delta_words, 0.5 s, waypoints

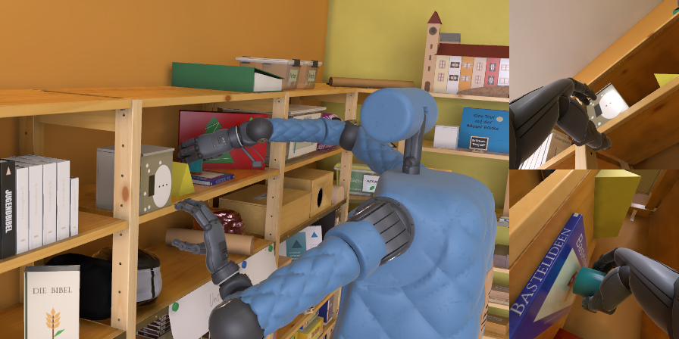R -162 290 1823, -59 45 67, -75 0 -66, 49, tips 16 15 124, 27 81 124, 6 79 125, -15 75 121. L -140 367 1384, -89 -20 41, -18 98 9, 78, tips 17 1 124, 28 -94 125, 6 -94 124, -17 -93 121. Camera 594, 1 17 99, 100 -6 0

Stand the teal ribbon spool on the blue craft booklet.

R left 2 down 9 away 2 tipaway 0 open 1t500499500i500501500m500501500r500501500 L right 1 close 1t500500500i500500500m500500500r500500500
